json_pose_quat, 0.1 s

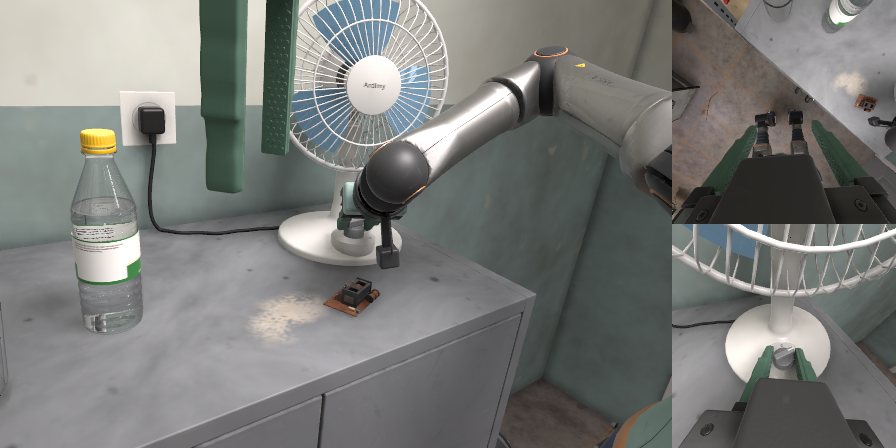R 381 -491 57, 24 -77 -58, -95 -30 1, 30. L 406 -61 259, 0 0 -100, 0 -100 0, 80. Camera 317 212 326, 12 -92 -36, -98 -17 9
{"right": {"position": [0.381, -0.491, 0.057], "rotation": [0.271, 0.719, -0.524, 0.367], "gripper": 0.030}, "left": {"position": [0.406, -0.061, 0.259], "rotation": [0.001, 1.000, 0.001, 0.000], "gripper": 0.080}}

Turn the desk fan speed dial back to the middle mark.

{"right": {"position": [0.381, -0.493, 0.057], "rotation": [0.260, 0.738, -0.494, 0.379], "gripper": 0.020}, "left": {"position": [0.406, -0.062, 0.259], "rotation": [0.000, 1.000, 0.001, 0.000]}}
